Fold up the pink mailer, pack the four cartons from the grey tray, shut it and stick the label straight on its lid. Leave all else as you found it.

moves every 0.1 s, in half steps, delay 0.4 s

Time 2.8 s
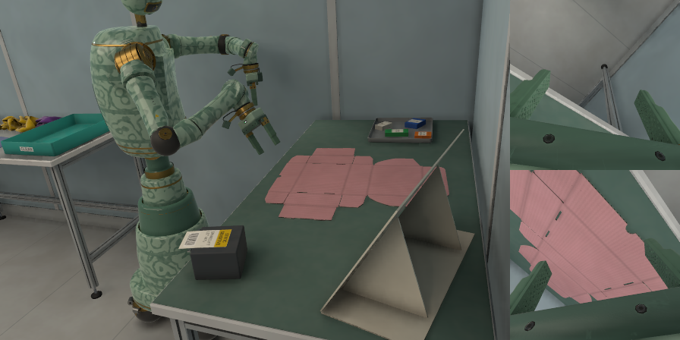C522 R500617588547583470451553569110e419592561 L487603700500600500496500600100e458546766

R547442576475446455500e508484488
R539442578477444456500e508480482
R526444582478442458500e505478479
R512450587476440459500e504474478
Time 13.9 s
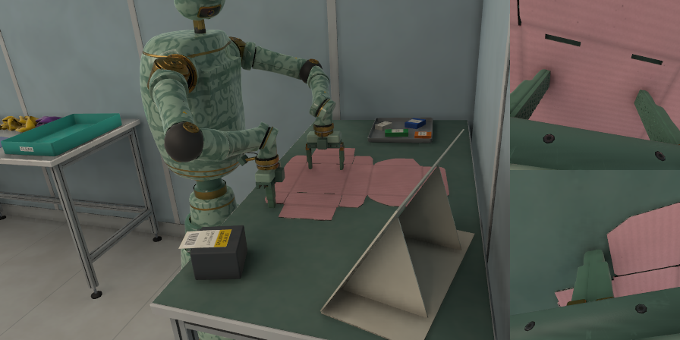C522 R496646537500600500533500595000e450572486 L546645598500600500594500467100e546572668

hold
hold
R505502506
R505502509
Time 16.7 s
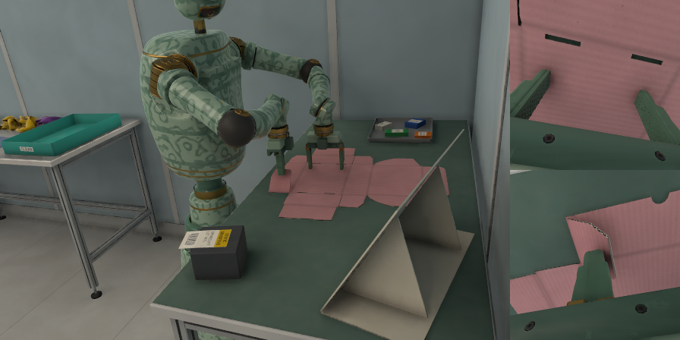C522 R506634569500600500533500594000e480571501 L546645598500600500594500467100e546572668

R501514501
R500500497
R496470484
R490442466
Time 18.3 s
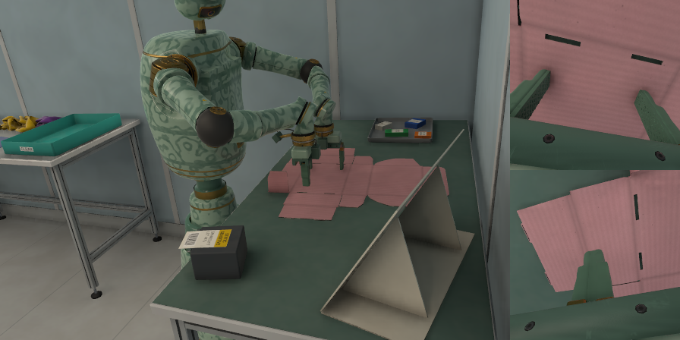C522 R526631535500600500533500594000e468566491 L546645598500600500594500467100e546572668

R535568485
R513538496
R505514506
R505506512
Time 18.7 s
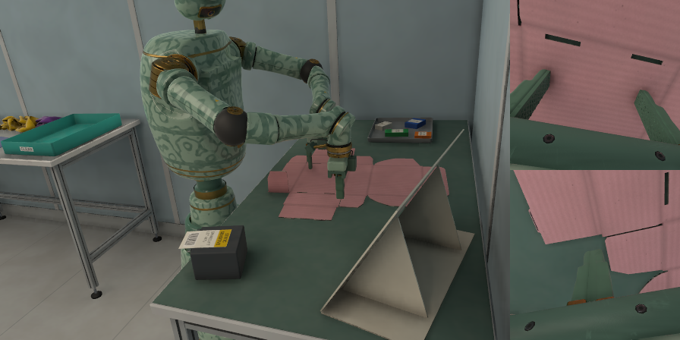C522 R546639521499600501533499594000e478569499 L546645598500600500594500467100e546572668

R506502513
R506502513
R505502509
R504502507
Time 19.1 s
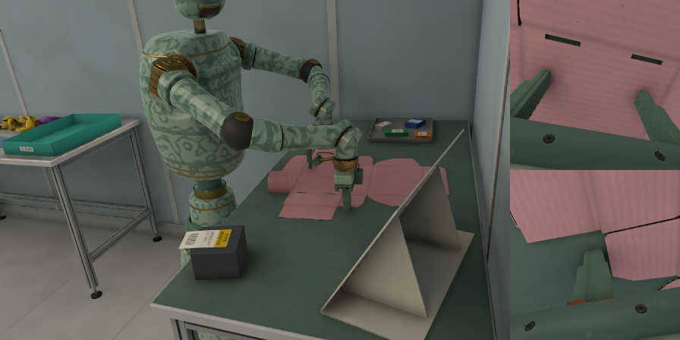C522 R549646520500600500533500594000e481574504 L546645598500600500594500467100e546572668

hold
hold
R505486509
R505468512
R506460516
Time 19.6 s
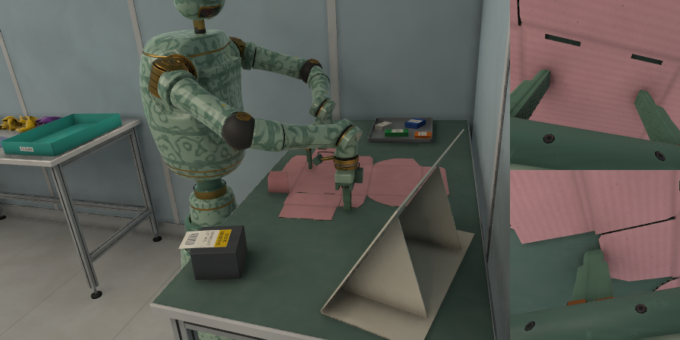C522 R549646521500600499533501594000e482574504 L546645598500600500594500467100e546572668

R506462519
R507464523
R510466526
R511470530
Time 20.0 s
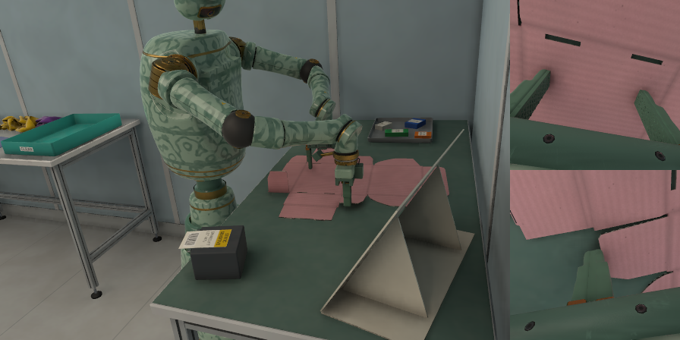C522 R550642522500600499533501594000e482573504 L546645598500600500594500467100e546572668

R513474535
R512480537
R514488539
R515494540
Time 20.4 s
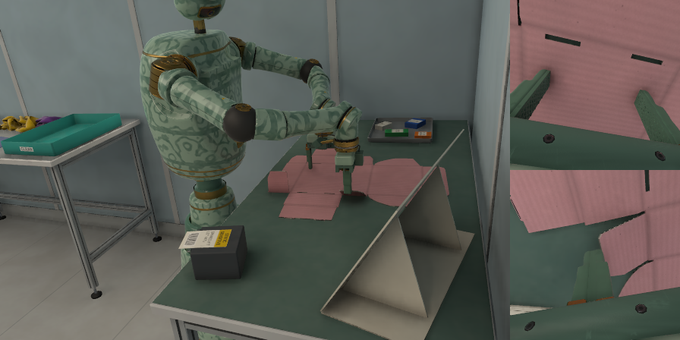C522 R551634526500600499533501594000e483569503 L546645598500600500594500467100e546572668

R515496540500500500500
R516502545
R518508549
R519512550
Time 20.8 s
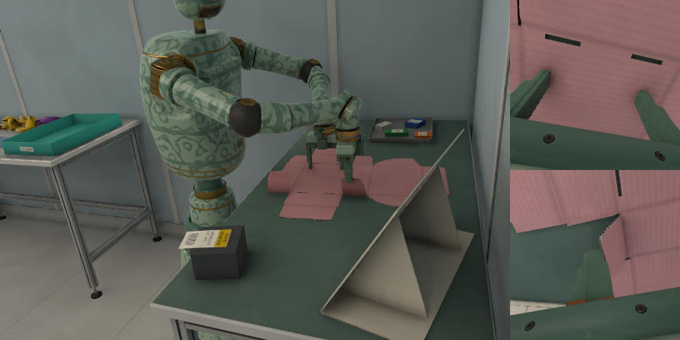C522 R553629533500600500533500594000e486567506 L546645598500600500594500467100e546572668

R519518550
R516526547
R514534542
R513542535
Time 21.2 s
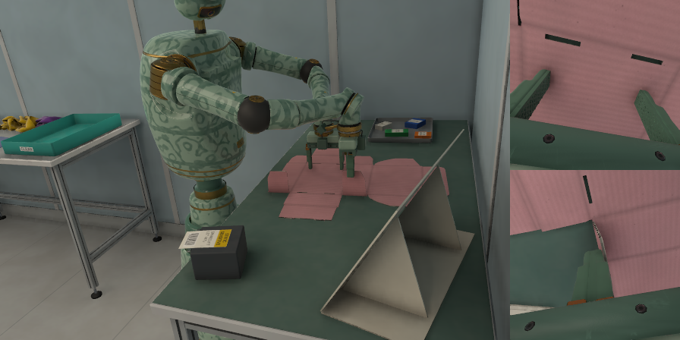C522 R557630543500600500533500594000e491567512 L546645598500600500594500467100e546572668

R510544526
R506538516
R504526507
R501514501
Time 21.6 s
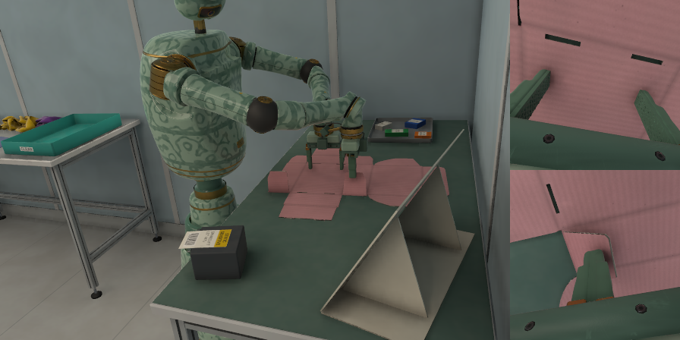C522 R560636552500600500533500594000e496570520 L546645598500600500594500467100e546572668

R500500497
R496470484
R492440467
R484436447
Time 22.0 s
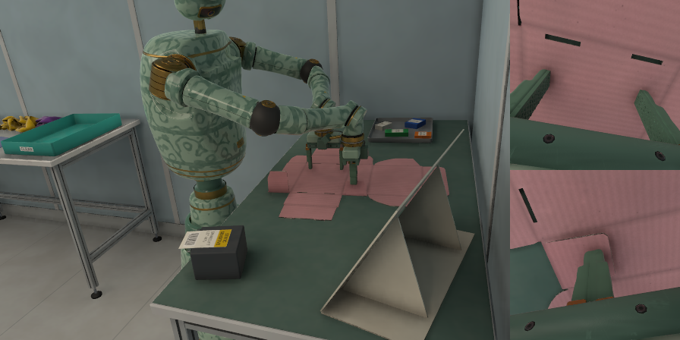C522 R561643556500600500533500594000e497574526 L546645598500600500594500467100e546572668

R479450435
R484462441
R494466457 L500510500
R499464482 L500486500
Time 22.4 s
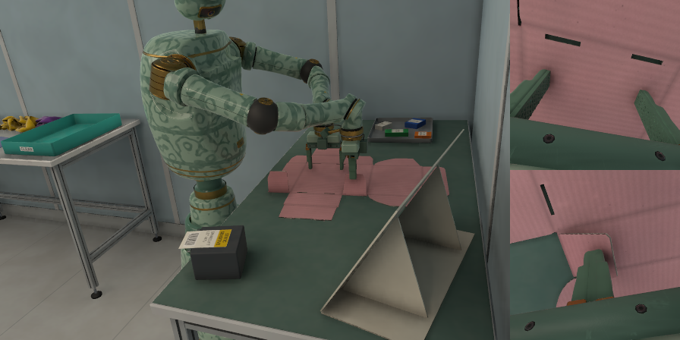C522 R560635551500600500533500594000e496571521 L546645598500600500594500467100e546572668

R503464500 L500460500
R503474506 L500462500
L497484500
hold
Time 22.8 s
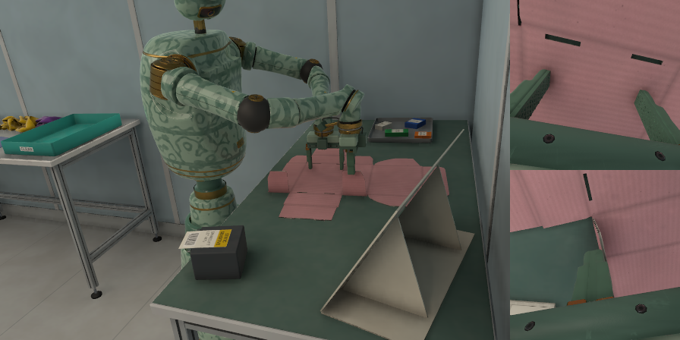C522 R557627541500600500533500594000e491566511 L546645598500600500594500467100e546572668

L500500500
R499500501
R494498505500496500540 L497496506500496500460
R468492521500474500540 L490482522500474500460
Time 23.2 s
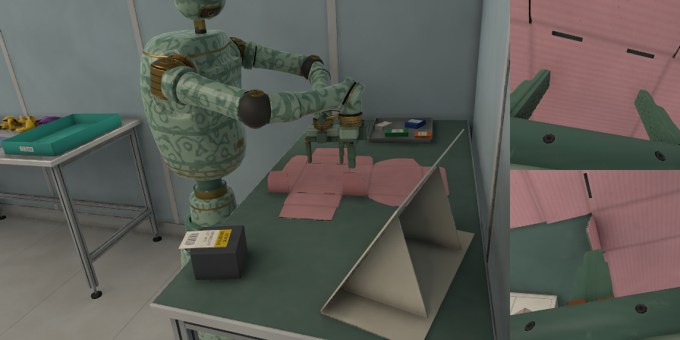C522 R557622541500600500533500594000e492563511 L545640598500600500594500467100e547568668

R442486537500450500540 L484466542500450500460
R433488548500438500540 L479458554500438500460
R437496552501436501540 L479460557500434500460
R440502552500436503540 L479472557501434501475
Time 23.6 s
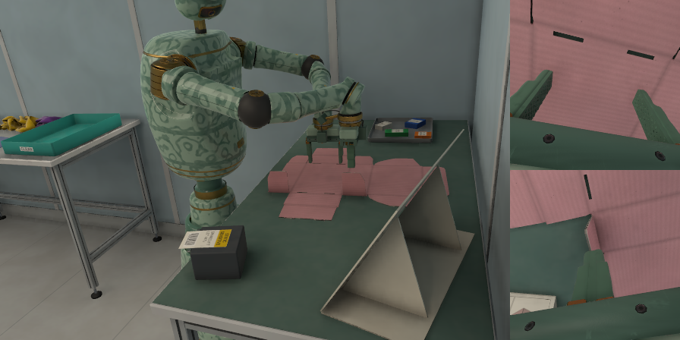C522 R556622542500600500530500596000e492563511 L545639598500600500596500471080e547568669

R441506551500434503540 L479482560501436501500
R447510548501436501540 L477494564501436501500
R456514540501436501532 L477504567501434501500
R472524528500436503500 L478510568501436501500
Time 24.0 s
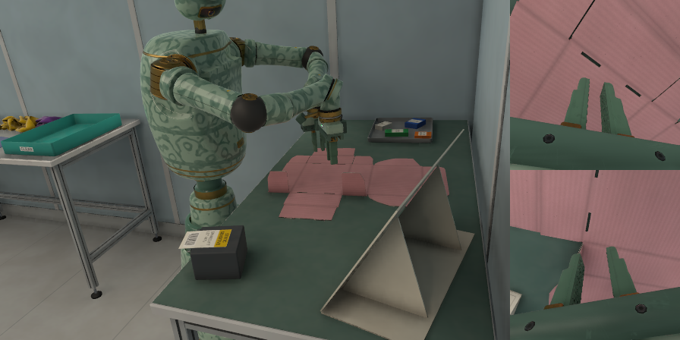C522 R543620552501600500485500599040e488564506 L541631610501600499599499516001e548561679

R486534518499436501500 L480512567500436500500
R497544508500438500500 L480512567500436500500
R503552500501440501500 L479518566501438501500
R506572497501448501500 L479550551501448501500
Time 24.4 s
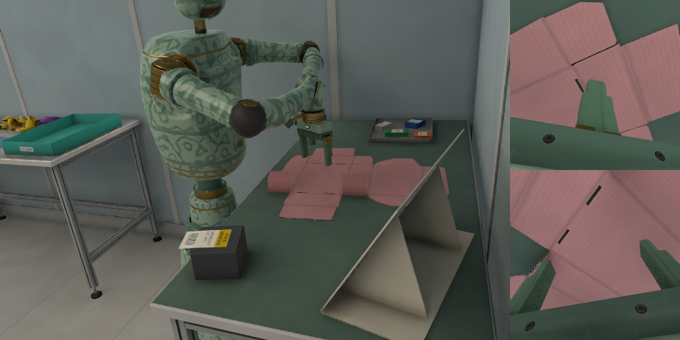C522 R533623562500600500441500581100e487567506 L537630623500600500580500560000e547557691

R504586499500458500500 L484578533500462500500
R503572500500476497500 L491566517500480500500
R500546500e487534512 L496534504
R499522499 L497512494
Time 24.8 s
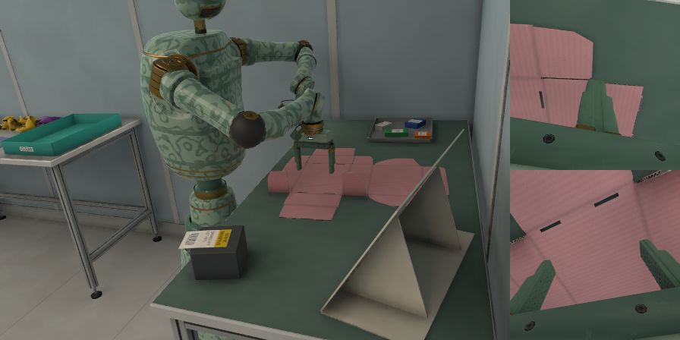C522 R533633563499600500411500546100e486575509 L533635637500600500545500589000e542558705

R499514499 L496504490
L496500487
L498500486
L499502490
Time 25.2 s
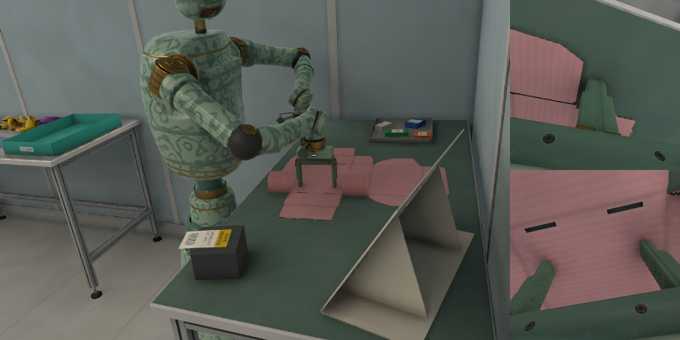C522 R533645563500600500405500532100e482584512 L531646640500600500533500595000e539564708

hold
hold
L499484493
L499468490
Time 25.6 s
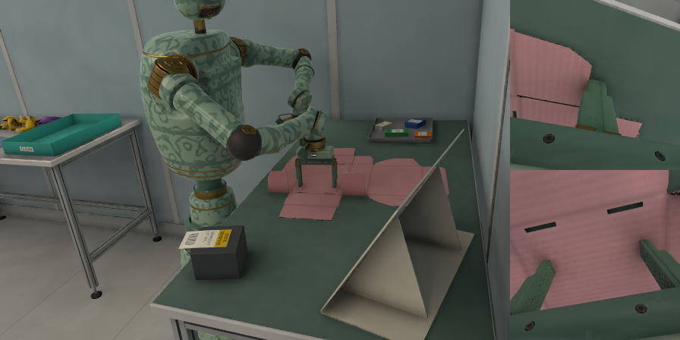C522 R533645563500600500405500532100e482585512 L530646638500600500533500594000e540565706

L496460487
L496462484
L494462478
L493464474
L493468471
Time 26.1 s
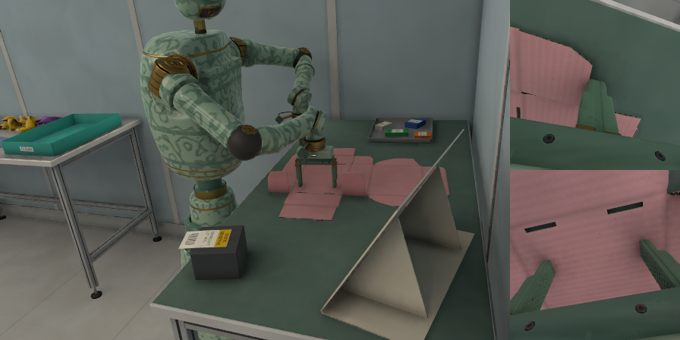C522 R533645563500600500405500532100e482585512 L530643638500600501533499594000e541564705

L492474467
L490480463
L489486461
L489492461
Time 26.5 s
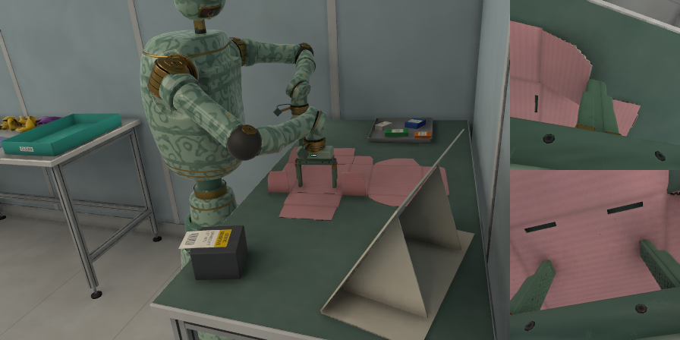C522 R533645563500600500405500532100e482585512 L529635635500600501533499595000e543559703

L488494460
L485500454500500500500
L484506450
L485514448
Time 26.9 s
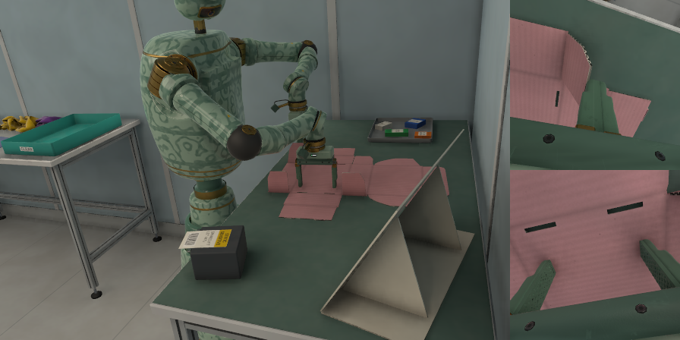C522 R533645563500600500405500532100e482585512 L527630628500600500533500595000e546557696

L484518450
L485526454
L486532458
L490540466
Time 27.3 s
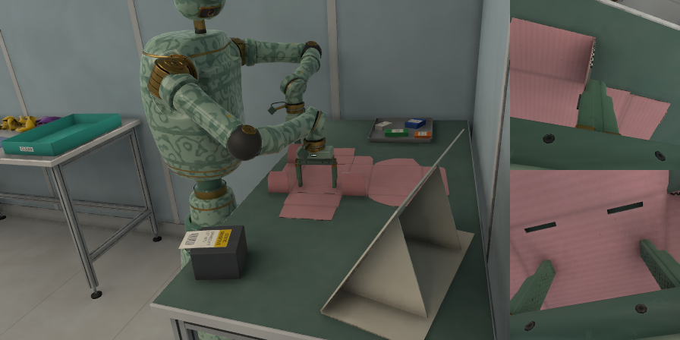C522 R533645563500600500405500532100e482585512 L524630619500600500533500595000e548558684

L491544473
L495538483
L498526491e492526497
L500512497
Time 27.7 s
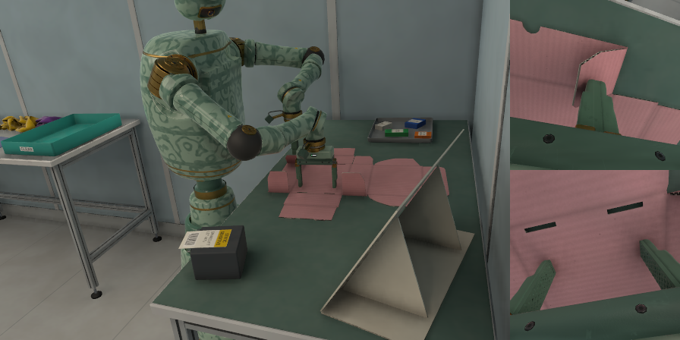C522 R533645563500600500405500532100e482585512 L520636609500600501533500595000e549562673

L501498501
L506468516
L514438536
L520434558
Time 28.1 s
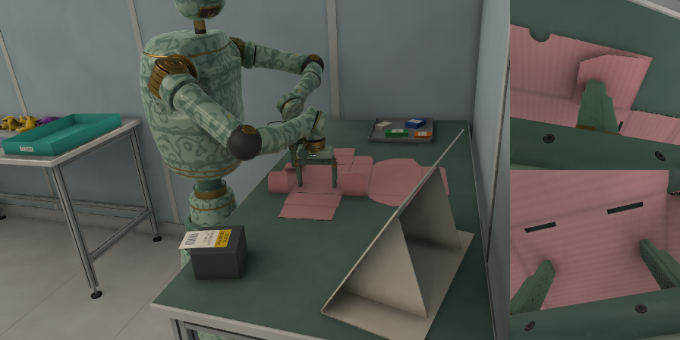C522 R533645563500600500405500532100e482585512 L519643605500600500533500595000e547568669

L522452575501500501500
L509476581505500514500
L491496576510500529500
L462510556513500535500
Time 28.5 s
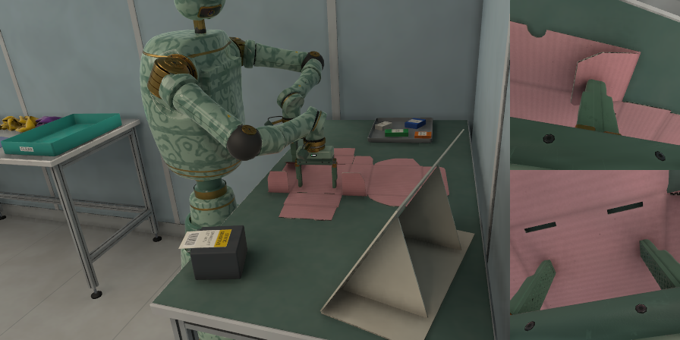C522 R533645563500600500405500532100e482585512 L520637608500600500533500594000e548564673

L441516530513500532500
L441514494510500526500
L459508467508500517500
L493498466
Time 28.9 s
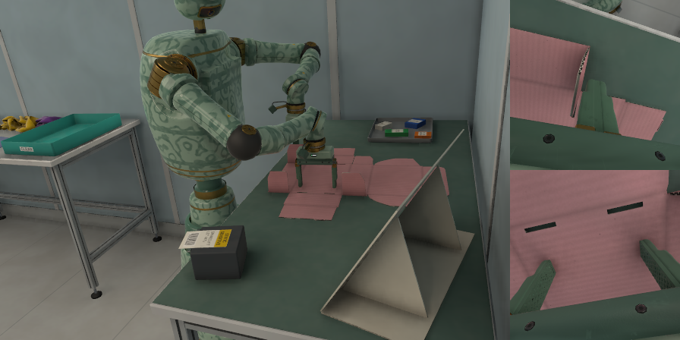C522 R533645563500600500405500532100e482585512 L522631624490600503533501594000e547558690

L524488478500500503500
L535476487
L539472489
L542474486
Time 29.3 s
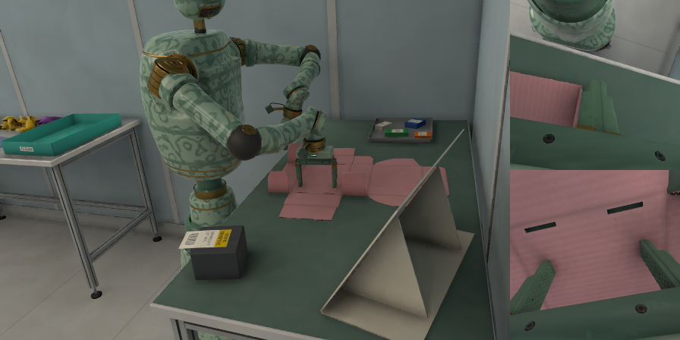C522 R533645563500600500405500532100e482585512 L511633625472596510533500594000e547561686

L546476485e503488497
L549482485
L552488485
L553494484
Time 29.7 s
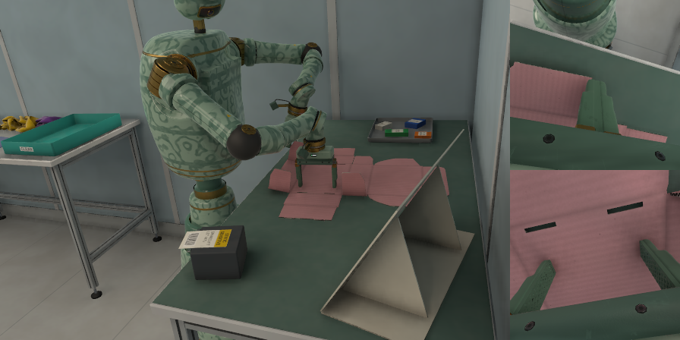C522 R533645563500600500405500532100e482585513 L515629621470595510533500594000e548558684

L550500484
L550506484
L549512485
L547518487
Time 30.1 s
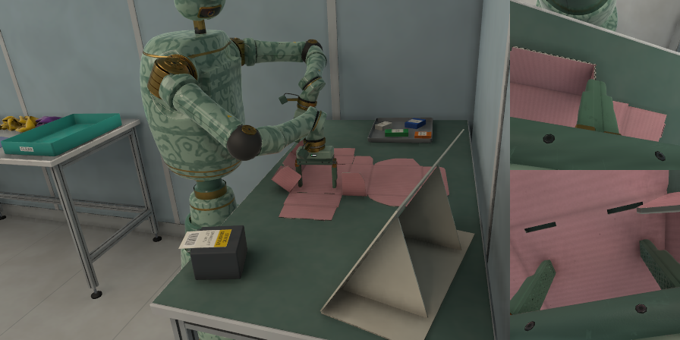C522 R533645563500600500405500532100e482585512 L524624618470595510533500594000e549555683

L543522488
L534520490
L524508497500500497500
L527472508496500490500
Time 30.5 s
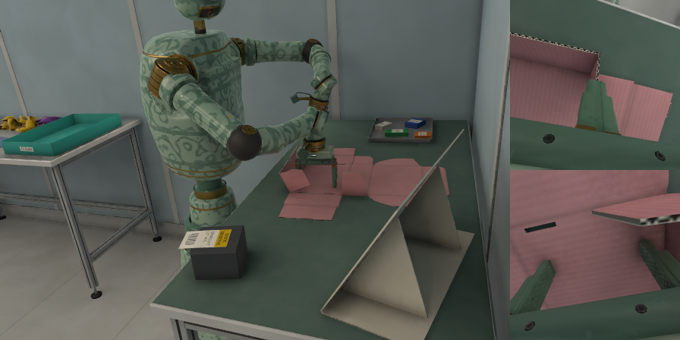C522 R533645563500600500405500532100e482585512 L534624615470595510533500594000e550555680

L540444520494500481500
L569462532492500480500
L595502536494500481500
L609532531495500483500
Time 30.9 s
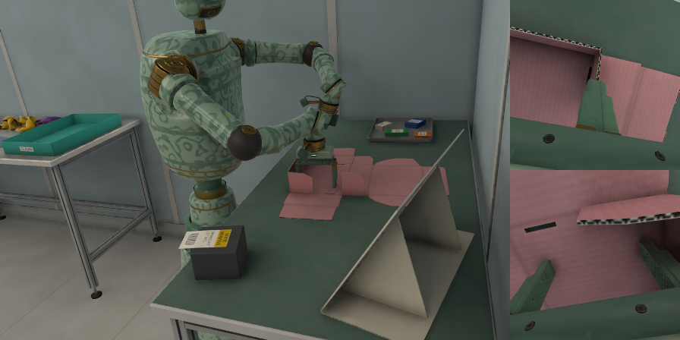C522 R533645563500600500405500532100e482585512 L541627613470595510533500594000e550557677

L612544522495500483500
L612550517494500481500
L604556513494500481500
L577578508496500484500
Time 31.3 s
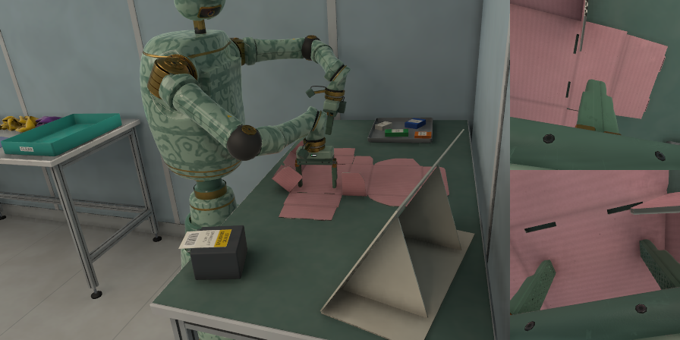C522 R533645563500600500405500532100e482585512 L555621618484599505533501594000e549552685

L547594501498500489500
L520574498
L506540497
L499516493
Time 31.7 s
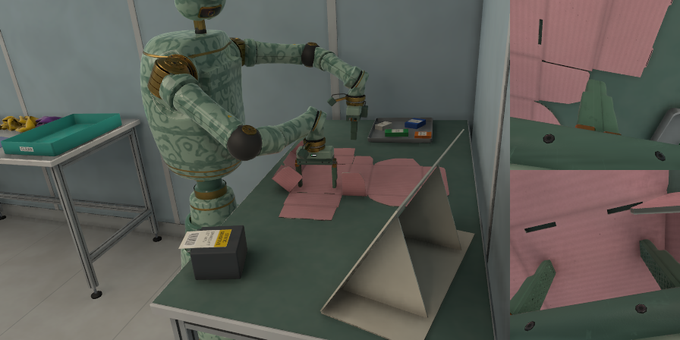C522 R533645563500600500405500532100e482585512 L578631622495600501533501595000e548559684

L496506487
L496502484
L496500487
L498500491
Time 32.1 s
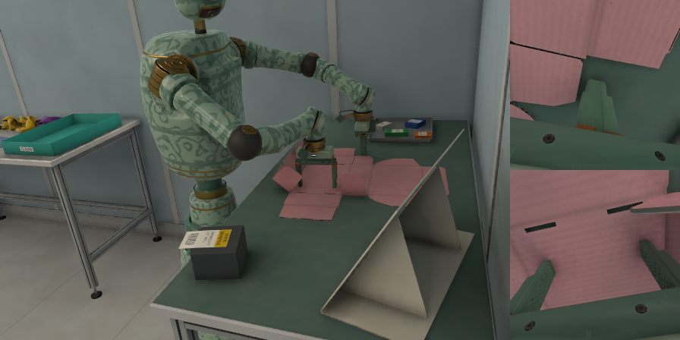C522 R533645563500600500405500532100e482585512 L584646622500600500533500595000e547568680

hold
hold
L499484493
L498468491
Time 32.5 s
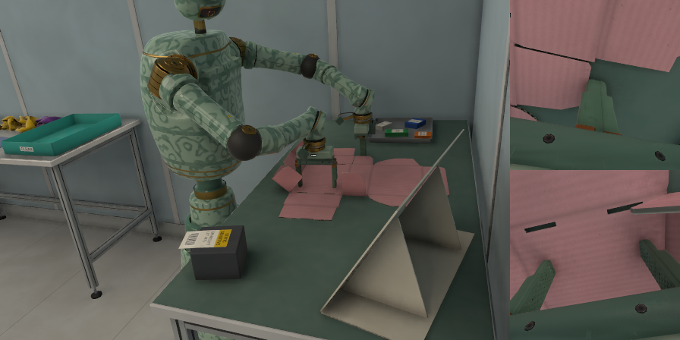C522 R533645563500600500405500532100e482585512 L584646620500600500533500595000e547568678

L496460487
L494462484
L492464480
L491466476
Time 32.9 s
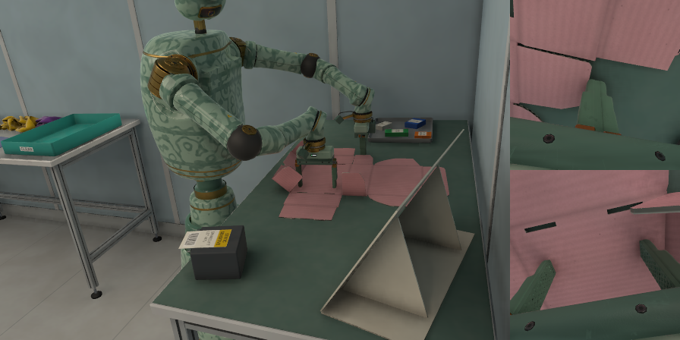C522 R533645563500600500405500532100e482585512 L584644620500600501532499595000e547568678

L490468471
L490474468
L489480464
L488486460
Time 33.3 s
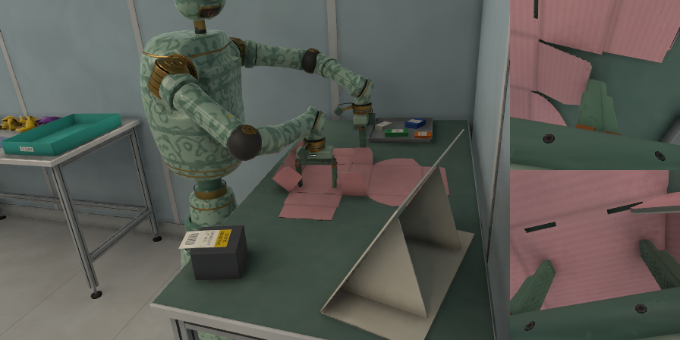C522 R533645563500600500405500532100e482585512 L583636617501600501532499595000e548563679

L488494460
L488496460
L487500455
L484506450
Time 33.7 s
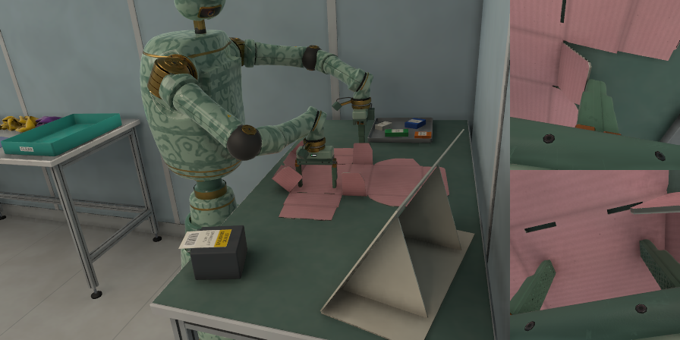C522 R533645563500600500405500532100e482585512 L580630611500600500533500595000e549560675

L483514448
L483520448
L485526454
L486534458
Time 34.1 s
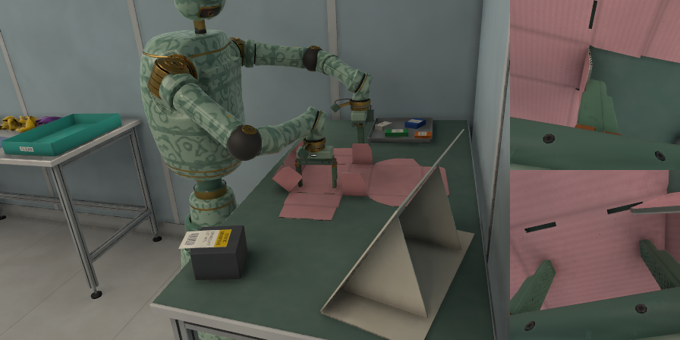C522 R533645563500600500405500532100e482585512 L577629602500600500533500595000e549560668

L489542464
L491544473
L495538483
L499526493
